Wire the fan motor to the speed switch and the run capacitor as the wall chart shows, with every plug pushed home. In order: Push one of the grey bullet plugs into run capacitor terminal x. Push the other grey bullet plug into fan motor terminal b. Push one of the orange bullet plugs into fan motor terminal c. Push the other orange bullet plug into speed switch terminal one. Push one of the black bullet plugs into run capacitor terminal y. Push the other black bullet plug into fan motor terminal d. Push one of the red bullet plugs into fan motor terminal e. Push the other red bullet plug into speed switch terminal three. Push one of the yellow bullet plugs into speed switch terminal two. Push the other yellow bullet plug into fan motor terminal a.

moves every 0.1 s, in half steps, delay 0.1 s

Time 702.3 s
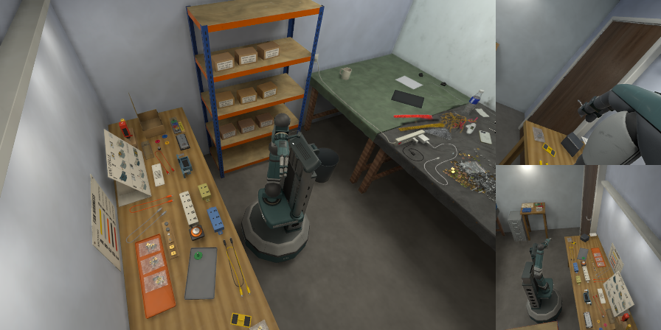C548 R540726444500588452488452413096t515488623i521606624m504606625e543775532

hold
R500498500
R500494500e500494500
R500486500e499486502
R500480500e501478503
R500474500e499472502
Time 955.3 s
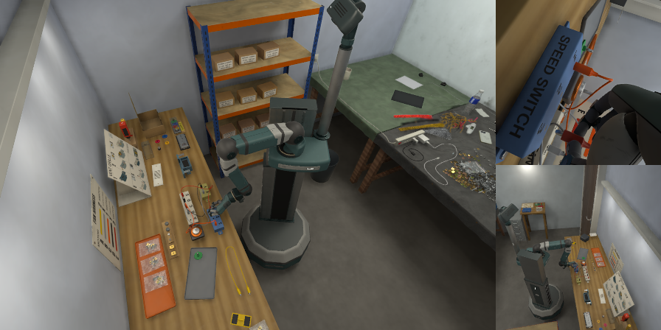C548 R443811446411540522474495404001t519534606i519556607m507545563e476702454

R500512500
R500510500
R500508500
R500508500
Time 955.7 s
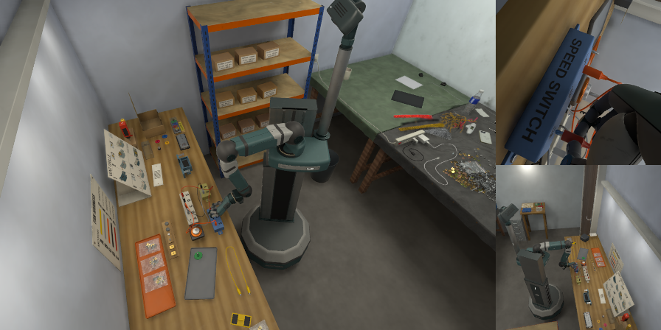C548 R443813446411540522474495404001t519534606i519556607m507545563e476704454

R500508500
Rt501509496i501492496
Rt501510495i501491495
Rt502512494i502490494
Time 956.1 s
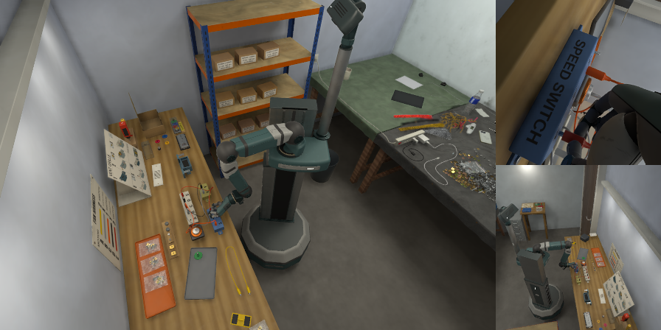C548 R443814446411540522474495404001t518534606i519556607m507545563e476705454

Rt502513493i503488493
R500504500t502515492i502486491
R502508500
R502512500
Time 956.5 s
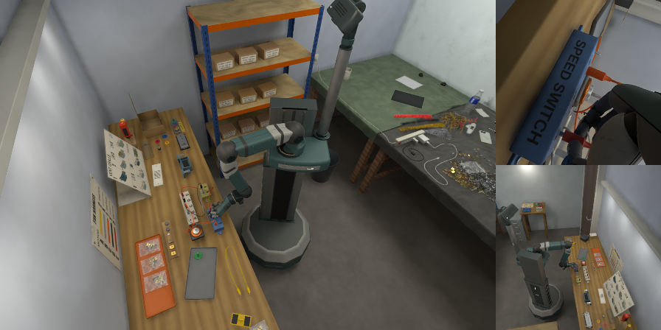C548 R443814446411540522474495404001t518535606i519556607m507545563e476705453

R500514500
R500516502
hold
hold
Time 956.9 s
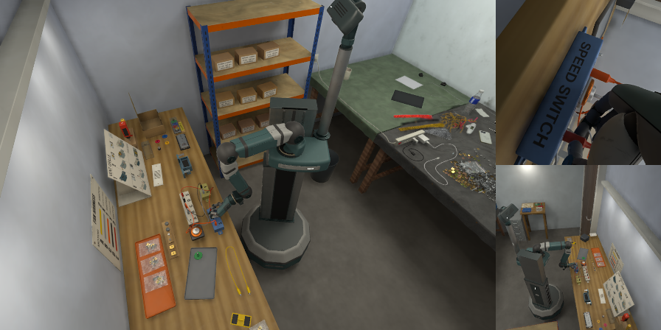C548 R443816446411540522474495404001t517535606i519556608m507545563e476707454

R502508500
R502506500t502509496i502491495
R502500500t500502499i500498499
R502498500t500498500i499502500
R500498500t500496500i499504500
Rt500494500i499507500m500499502
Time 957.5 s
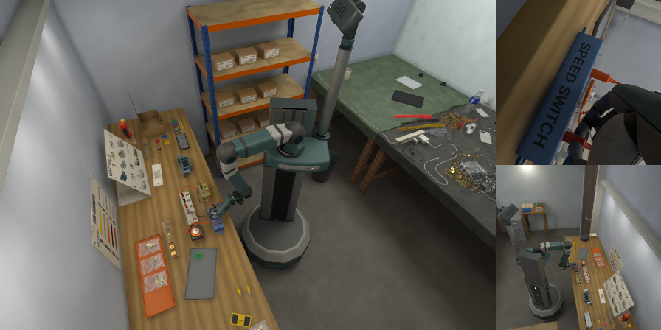C548 R444816446411540522474495404003t517533606i518558608m507545563e476706453

Rt500494500i499507500m500499505
Rt500498500m500500506
Ri500501500m500500506
Rm500500505
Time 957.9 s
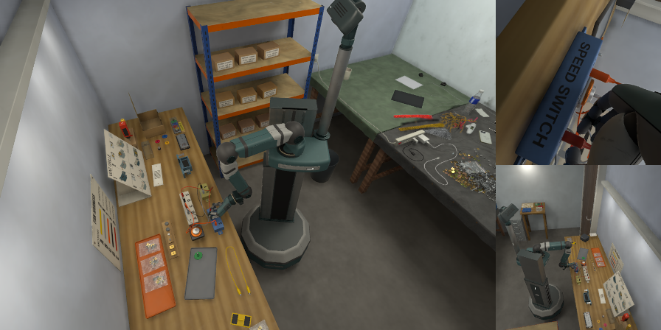C548 R443816446411540522474495404012t517528606i517565608m507545568e476706454

R500494500t500498500i500503500m500499505
R502482500
R504468500
R508458498500498500500
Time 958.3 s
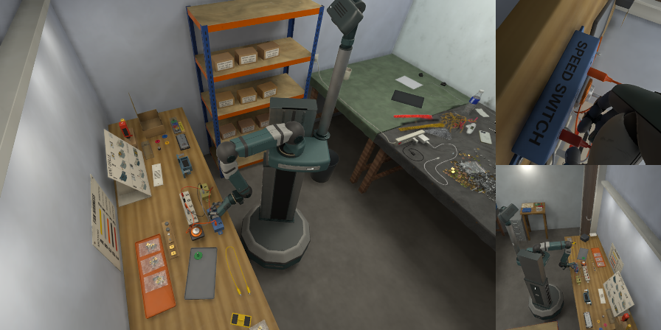C548 R444813446411540522474495404014t517527606i517567608m507544574e476703453

R516454497
R524454495500496500500
R526452493500496500500
R522446495498496500500
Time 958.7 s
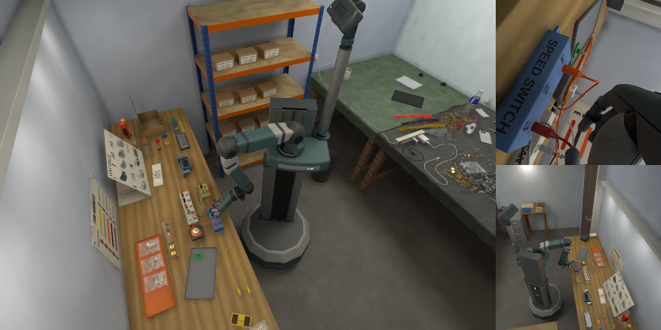C548 R448803445411540520476495403014t517526606i517568608m507544574e478693452

R516446497496498498500
R510450496492502496500
R506460494486504491500
R504476494479508485500
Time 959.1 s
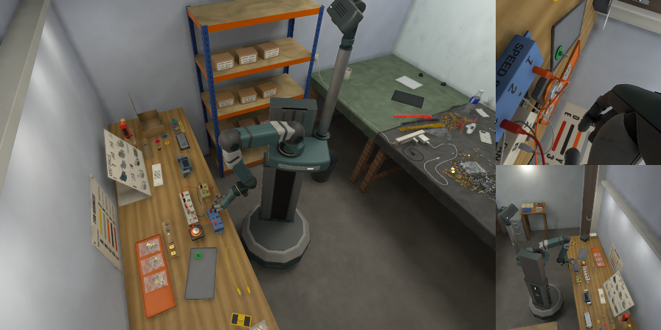C548 R451793444412543518476492403014t517526606i517568608m507544574e481682452

R502490492475510481500
R500496492473512479500
R502498492473512479500
R504498492471512479500
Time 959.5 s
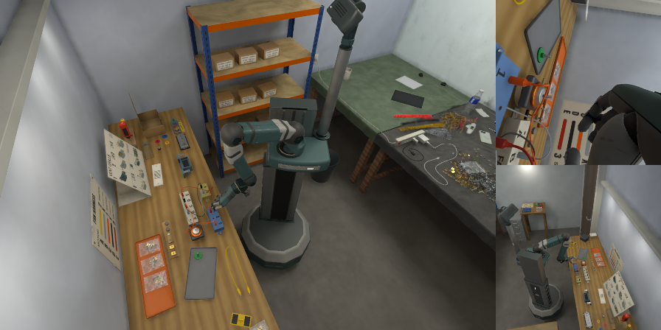C548 R452791443420558515467478408014t517526606i517568608m507544574e483677453

R504498492471514479500
R504498492473514477500
R502498492473514477500
R502498492473514479500
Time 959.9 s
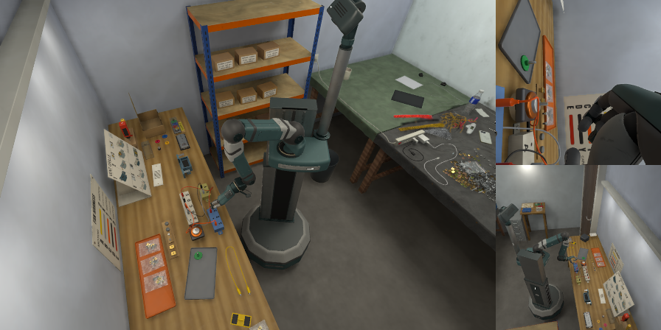C548 R453791441432573509453466418014t517526606i517568608m507544574e485673454

R502500492473516481500
R502500492473516479500
R502498492473516479500
R502498492473516479500
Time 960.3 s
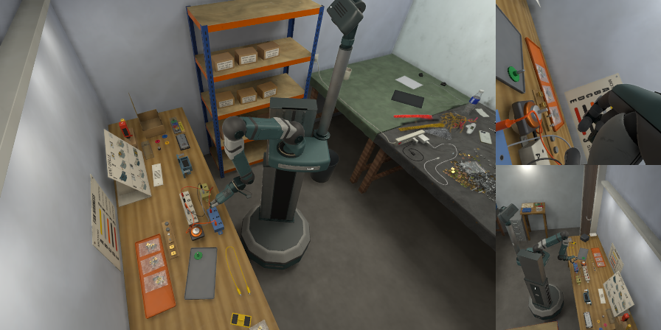C548 R454791438446584498437459434014t517526606i517568608m507544574e486670455

R504500494473516479500
R502502494473518481500
R502502494473518481500
R504500494475518479500
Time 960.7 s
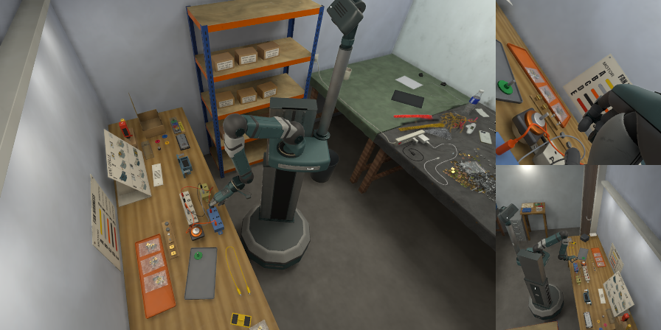C548 R455792437459590486423457452014t517526606i517568608m507544574e486669455

R504500494475518479500
R504500494475518481500
R506502494475518481500
R506502494475520481500
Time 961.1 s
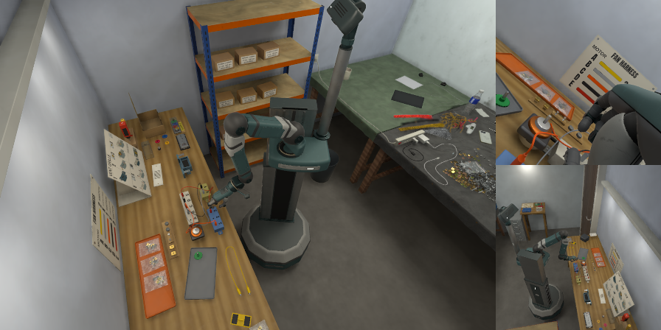C548 R456792435468592475413462468014t517526606i517568608m507544574e487667456

R506502496475520479500
R504502496475520479500
R504502494475520481500
R504502494475520481500
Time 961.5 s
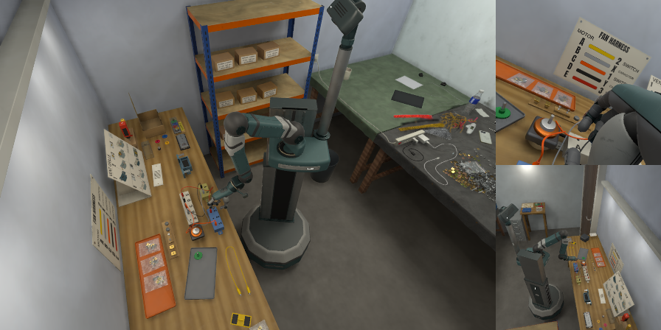C548 R458792434478590462405471488014t517526606i517568608m507544574e487667456

R506502494475520481500
R506502494475520481500
R506504494477520481500
R506504494477520481500
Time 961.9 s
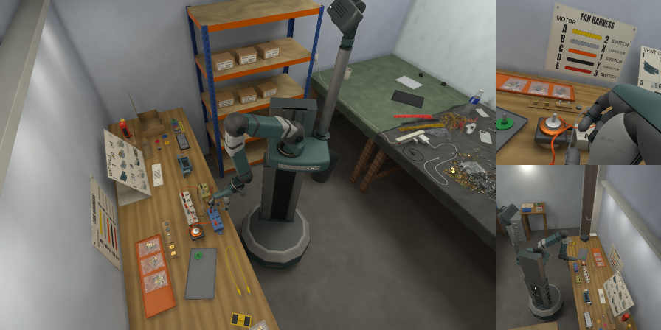C548 R459793432483584448401485507014t517526606i517568608m507544574e487667455

R506504496479518481500
R504504496483516485500
R502502498488512490500
R502502500
